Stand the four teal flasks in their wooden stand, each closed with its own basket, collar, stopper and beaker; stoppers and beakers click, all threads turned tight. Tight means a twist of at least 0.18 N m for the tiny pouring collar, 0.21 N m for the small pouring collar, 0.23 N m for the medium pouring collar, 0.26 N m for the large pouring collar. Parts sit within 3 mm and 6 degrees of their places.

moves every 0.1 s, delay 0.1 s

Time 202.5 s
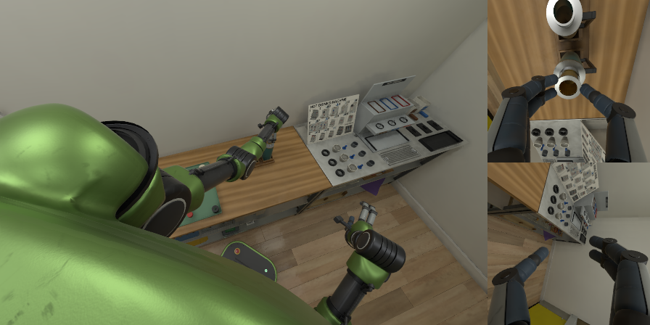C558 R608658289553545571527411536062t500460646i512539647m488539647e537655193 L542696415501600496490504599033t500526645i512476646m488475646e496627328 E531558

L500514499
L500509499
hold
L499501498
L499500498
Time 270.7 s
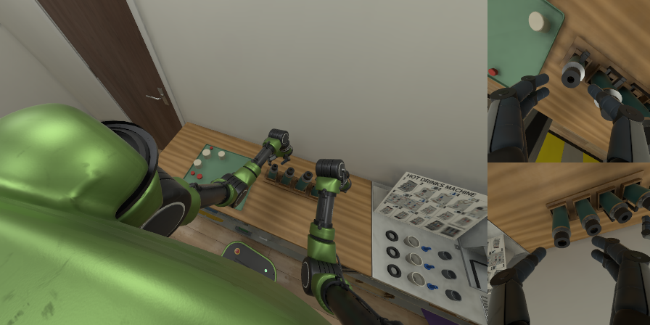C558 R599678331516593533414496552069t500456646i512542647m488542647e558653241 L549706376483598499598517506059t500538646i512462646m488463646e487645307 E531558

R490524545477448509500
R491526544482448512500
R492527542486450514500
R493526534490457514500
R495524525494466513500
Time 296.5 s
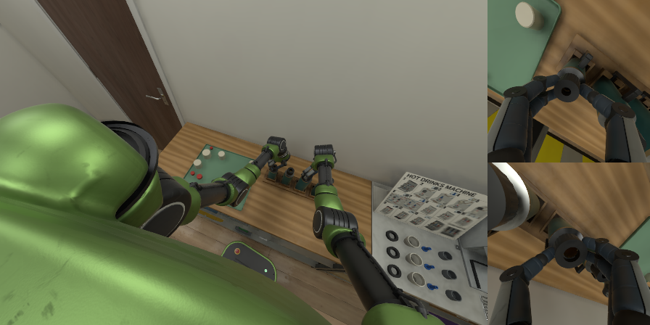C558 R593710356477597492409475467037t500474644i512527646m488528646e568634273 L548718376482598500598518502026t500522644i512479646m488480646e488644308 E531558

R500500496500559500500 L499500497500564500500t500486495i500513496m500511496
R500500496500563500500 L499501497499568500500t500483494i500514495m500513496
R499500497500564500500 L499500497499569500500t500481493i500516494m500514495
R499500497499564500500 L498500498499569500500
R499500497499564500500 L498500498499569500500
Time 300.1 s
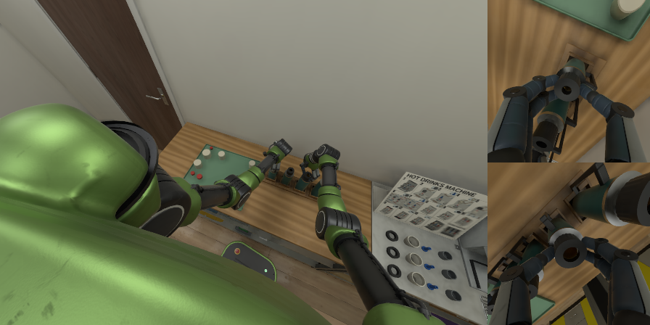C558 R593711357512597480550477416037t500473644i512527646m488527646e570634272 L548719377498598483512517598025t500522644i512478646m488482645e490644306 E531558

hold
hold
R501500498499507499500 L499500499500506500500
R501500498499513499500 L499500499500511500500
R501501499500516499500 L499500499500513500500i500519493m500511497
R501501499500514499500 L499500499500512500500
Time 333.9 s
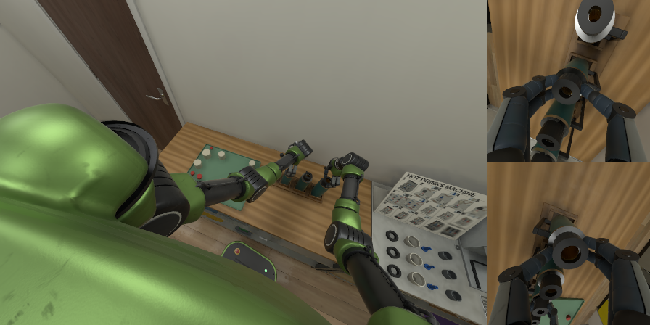C558 R616706346500599483504483402041t500471645i512528646m488529647e577640261 L569715367494597477521524595031t500524644i512477646m488476646e504635309 E531558

R500500498499513499500 L500500498499513499500
R500500499500511500500 L500500498500512500500
R500500498500508500500
hold
hold
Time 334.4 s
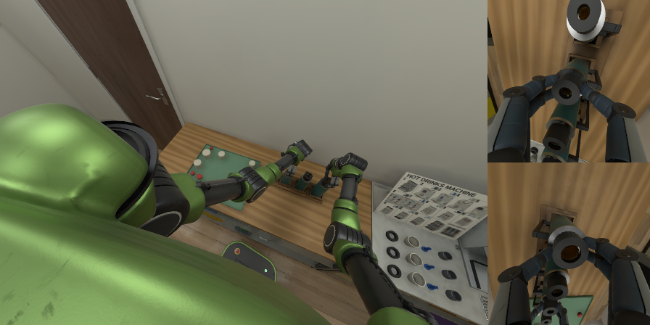C558 R616706346498599483491483402040t500471645i512528646m488528647e576640261 L570715367491597478533524591031t500524644i512477646m488476646e504635309 E531558

hold
R501499499t500515496i500486497m500488497 L500499498t500486496i500512496m500513496
R501498498t500505499i500495499m500496499 L500498498t500495499i500504499m500504499
R501496498t500499500i500501500m500501500 L500496498t500501500i500499500m500499500
R501493498t500498500i500502500m500502500 L500493498t500502500i500498500m500498500
R500486499t500497500i500503500m500504500 L500486498t500503500i500496500m500497500
R499478499t500497500i500504500m500505500 L500478498t500503500i500495500m500496500
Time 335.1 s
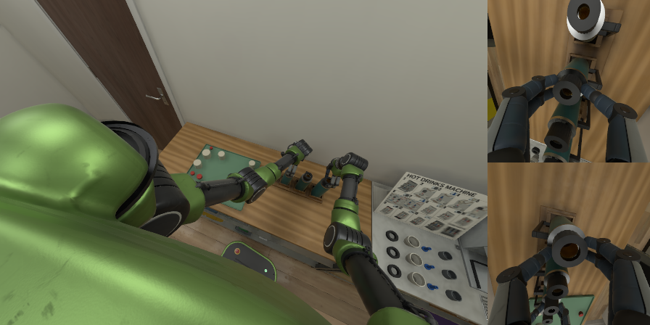C558 R617705345498598483489483402045t500468645i512531647m488529647e576640260 L569714366491597478534524591035t500527645i512476646m488473646e503636308 E531558

R498470499t500491500i500509500m500509500 L499470499t500513500i500486500m500488500
R499467498500500499500t500490501i500508500 L497467499t500517500i500485500m500486500
R503468493499496497500t500494501 L488473500t500513500
R508473486498490493500t500499501i500502500 L475484501501498500500t500506500i500493500
R514478477497482489500t500501500 L458491502502496500500
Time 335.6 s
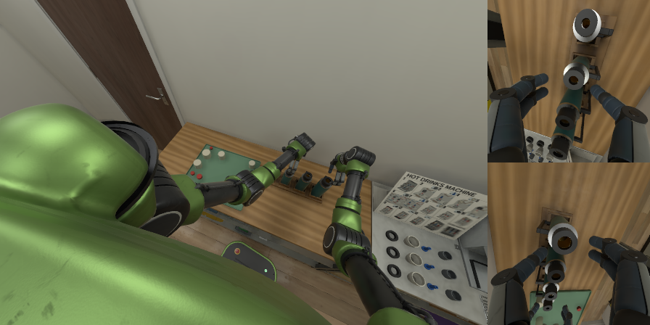C558 R617693345501598483491483402063t500458646i512539647m488538647e576641260 L568702367491597478535524591066t500543645i512461647m488460646e501638307 E531558

R518481469496476484500 L444492504503494500500
R521482463495470481500 L431492504503493501500
R522483460494467479500 L423492504503491501500
R521484461493465478500 L419491504504490501500
R520484463493465478500 L419491505504489501500
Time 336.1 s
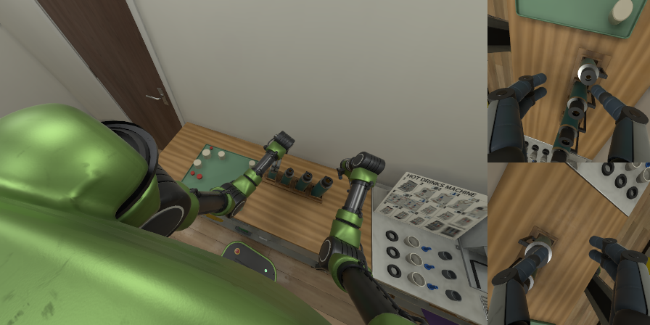C558 R628684329537592484529473408062t500460646i512539647m488539647e571649248 L538699370494598482524519595067t500543645i512459647m488459646e481651297 E531558

R516484465493464478500 L419491505504488501500
R513484467492464479500 L419492505504487502500
R508484468491464479500 L419492505504486502500
R504483469491464479500 L419492505504485502500
R499482471491464479500 L419491505504484501500
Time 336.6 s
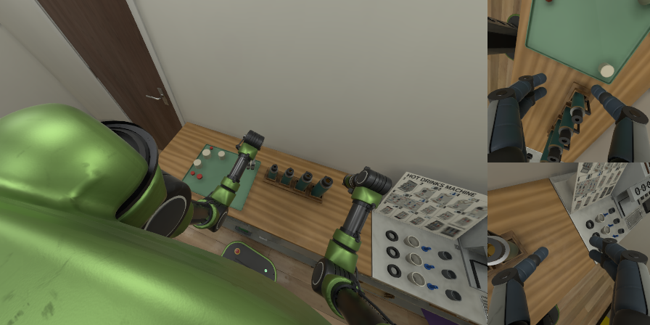C558 R634677316565576501558451434062t500460646i512539647m488539647e566654236 L506695373496599487506513599067t500543645i512459647m488459646e468655289 E531558

R495482472491464480500 L419491505505483501500
R490482473490464480500 L418491505505483501500
R485482473490464481500 L419492505504483501500
R480482473489464481500 L419492505504483501500
R476481472489464482500 L419492505504482501500
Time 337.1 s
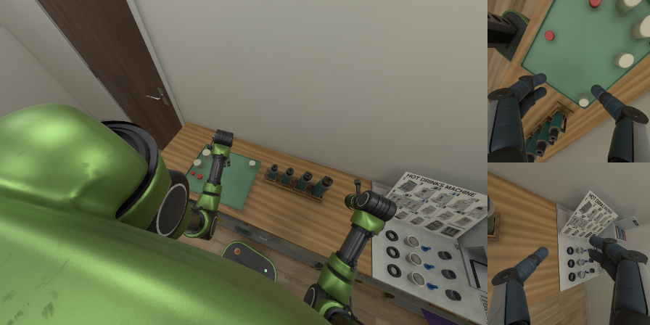C558 R631669305576556532564426478062t500460646i512539647m488539647e556658219 L471692376498600492481507598067t500543645i512459647m488459646e460657281 E531558

R471482471489463482500 L419491505504482501500
R467482471489464483500 L420491505504483501500
R465484472489466484500 L425492505504484501500
R466485474490469486500 L432493505503486500500
R471488478491475489500 L446495504503489500500
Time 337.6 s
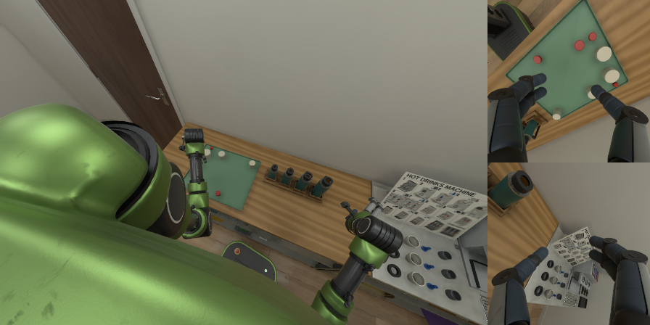C558 R616661294561546564540412525062t500460646i512539647m488539647e542657199 L435688379500600498455502589067t500543645i512459647m488459646e456657283 E531558

R478491483493481491500 L460496503502493500500
R487495490496489495500 L477498502501496501500
R494498494 L490498501
hold
hold
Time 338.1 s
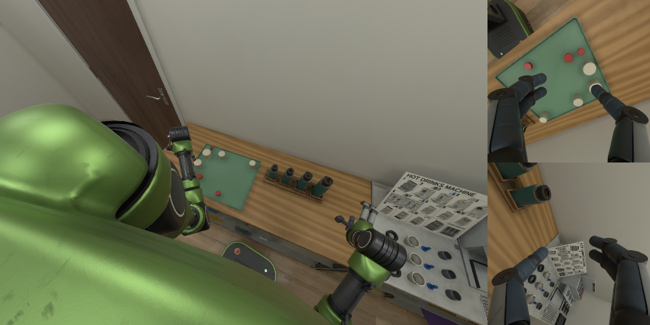C558 R609659289553546571527411537062t500460646i512539647m488539647e538655194 L424687380500600499449500586067t500543645i512459647m488459646e454657286 E531558

hold
hold
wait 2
L501499498
hold
hold
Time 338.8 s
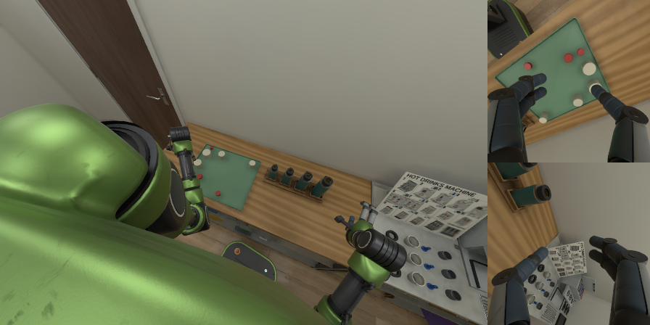C558 R609659289553546571527411537062t500460646i512539647m488539647e538655194 L424687380500600499449500586067t500543645i512459647m488459646e454657285 E531558

L500499499
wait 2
R500501499 L500501499
R500505499e500505500 L500504499e500505499
R500511498e500511500 L500510498e500511499
R500517498e500519500 L500517498e500519499
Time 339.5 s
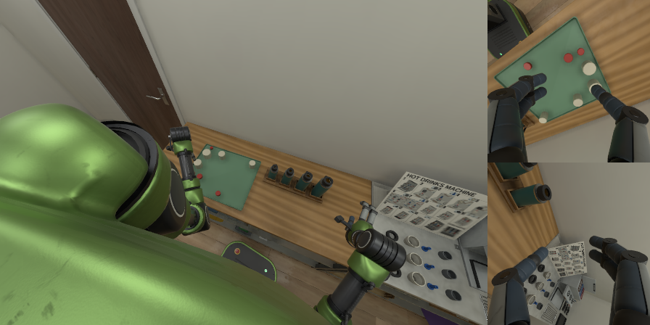C558 R609659289553546571528411537062t500460646i512539647m488539647e538655194 L424688380500600500449500586067t500543645i512459647m488459646e454657285 E531558

R500523498e499523499 L500523498e500523499
R500528499e498525498 L500528499e500525499
R500531499e498525497 L500530499e500526498
R500529499e499525498 L500528499e500526499
R500526498e499525499 L500526499e500526499
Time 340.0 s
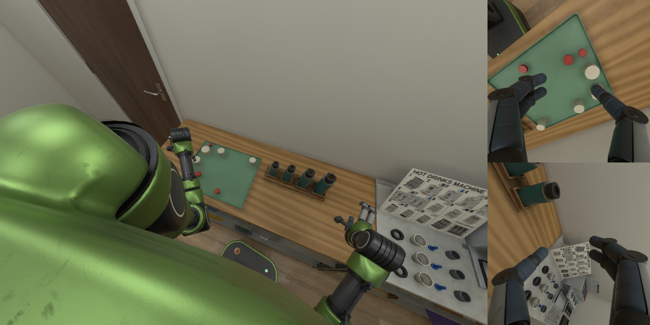C558 R609660289553546571527411537062t500460646i512539647m488539647e537654193 L424689380500600499449500586067t500543645i512459647m488459646e454656285 E531558

R500525498e500525500 L500525499e500525499
R500524498e500525500 L500524499e500525499
R500525499e500525500 L500524498e500525499
R500524499e500525500 L500523499e500525500
R500523499e500525501 L500522499e500525500
